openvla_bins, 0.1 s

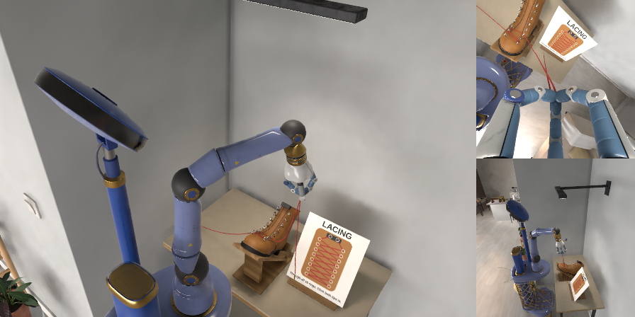R 207 116 1252, 21 75 63, 82 21 -53, 0, tips 0 -7 134, 5 4 134, -6 4 134. Base. Camera 2174, 2 -82 -57

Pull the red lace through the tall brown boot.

128 127 128 128 128 128 0 128 128 128 128 128 128 128 128 128 128 128 128
